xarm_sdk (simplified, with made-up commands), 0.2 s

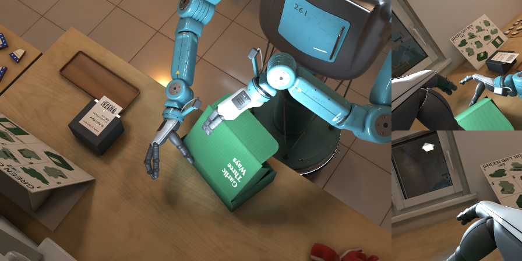R 661 -101 85, 48 77 -41, 87 -41 26, 96, tips 15 -12 123, 21 106 124, 4 106 126. L 508 -40 227, 4 -23 -97, -96 26 -10, 96, tips 15 10 123, 21 -104 125, 4 -105 125. Base. Camera 991 265 1382, -32 -27 -91, -60 80 -2
right.set_servo_cartesian([661.0, -100.8, 85.3, 147.2, -60.7, 94.3])
right.set_gripper_position(850)
right.move_thumb(14.6, -12.2, 123.0)
right.move_index(21.2, 105.5, 124.3)
right.move_middle(4.3, 106.3, 125.6)
left.set_servo_cartesian([507.5, -39.6, 226.9, -173.8, -12.1, -106.5])
left.set_gripper_position(850)
left.move_thumb(15.1, 10.3, 123.0)
left.move_index(21.1, -103.9, 124.7)
left.move_middle(3.7, -104.6, 124.8)
base.move(0.0, 0.0, 0.0)

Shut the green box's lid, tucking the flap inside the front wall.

right.set_servo_cartesian([660.5, -100.9, 85.6, 147.2, -60.7, 94.4])
right.move_thumb(14.7, -12.4, 122.9)
right.move_index(21.3, 105.7, 123.6)
right.move_middle(4.3, 106.4, 125.6)
left.set_servo_cartesian([501.5, -37.2, 210.9, -171.8, -12.0, -106.4])
left.move_thumb(15.0, 9.7, 123.6)
left.move_index(21.0, -103.6, 124.4)
left.move_middle(3.8, -104.7, 124.8)
base.move(-0.1, 0.1, 0.0)
